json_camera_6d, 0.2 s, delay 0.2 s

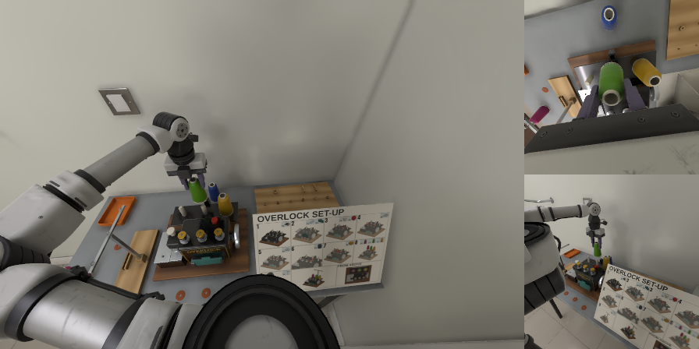R -228 35 620, 0 69 72, 99 -9 9, 42. Base. Camera 714, 0 -69 -72
{"arm": {"position": [-0.228, 0.035, 0.620], "rotation": [-0.128, -0.717, 0.685, 0.992, -0.091, 0.090], "gripper": 0.042}, "base": [0.000, 0.000, 0.000]}

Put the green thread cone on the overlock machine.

{"arm": {"position": [-0.222, 0.034, 0.619], "rotation": [-0.102, -0.720, 0.687, 0.995, -0.071, 0.073], "gripper": 0.032}, "base": [0.000, 0.000, 0.000]}
